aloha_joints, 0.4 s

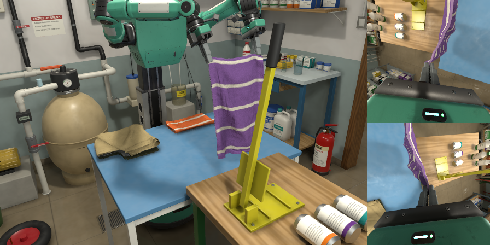R joints 115 21 -110 69 -77 65 -42, 804 -91 1338, 42 14 -90, 91 -5 42, 4. L joints 117 19 -115 65 105 -66 -52, 820 142 1337, 42 -6 -91, -90 6 -42, 3. Torso joints 814. Base. Camera 1772 -710 1586, -81 42 -41, 47 88 -5
[2.040, 0.334, -2.011, 1.129, 1.830, -1.154, -0.899, 0.02, 2.004, 0.362, -1.915, 1.198, -1.344, 1.134, -0.736, 0.04, 0.814, 0.000, 0.000, 0.000]

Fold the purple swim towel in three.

[2.027, 0.325, -2.010, 1.100, 1.834, -1.157, -0.918, 0.00, 1.992, 0.348, -1.912, 1.166, -1.338, 1.135, -0.752, 0.05, 0.814, -0.003, -0.001, -0.003]
